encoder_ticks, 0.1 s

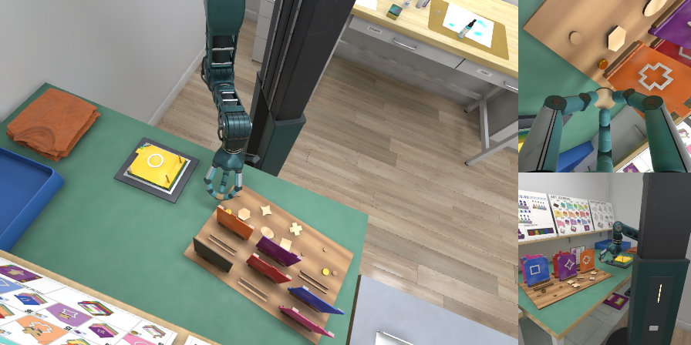R joints -88 -18 130 -3 -112 23, 138 268 94, 32 59 -75, 29 69 66, 25, tips 0 -20 151, 19 11 151, -18 10 151. Torso joints 807. Base. Camera 215 558 863, -25 -39 -89, -95 26 15
1041,1840,3532,2010,778,2306,25,0,-20,151,19,11,151,-18,10,151,807,0,0,2048

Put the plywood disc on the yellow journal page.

1156,1791,3587,1940,777,2073,10,0,-16,149,12,7,148,-10,6,147,807,0,0,2048
